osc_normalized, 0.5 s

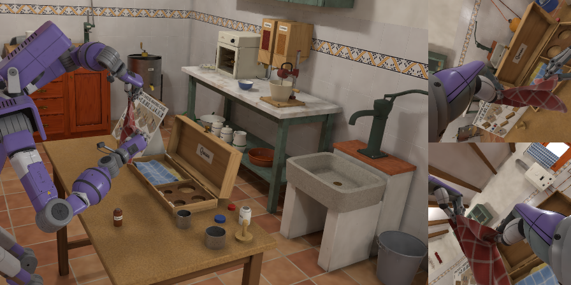R 536 -82 257, 43 90 7, 80 -41 44, 0, tips 15 41 124, 22 49 125, 5 47 126, -13 47 122. L 543 3 380, 9 45 -89, -98 19 -1, 0, tips 11 -43 124, 22 -49 125, 8 -52 128, -13 -47 122. Base. Camera -56 -1684 877, 48 80 -35, 87 -49 8

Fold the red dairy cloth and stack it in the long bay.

[-0.006, -0.009, 0.037, -0.360, -0.045, 0.231, 0.99, 0.000, 0.000, 0.000, 0.000, 0.000, 0.000, 0.000, 0.000, 0.000, 0.000, 0.000, 0.000, -0.014, 0.048, -0.013, -0.058, 0.010, 0.023, 1.00, 0.000, 0.000, 0.000, 0.000, 0.000, 0.000, 0.000, 0.000, 0.000, 0.000, 0.000, 0.000, 0.000, 0.000, 0.000]
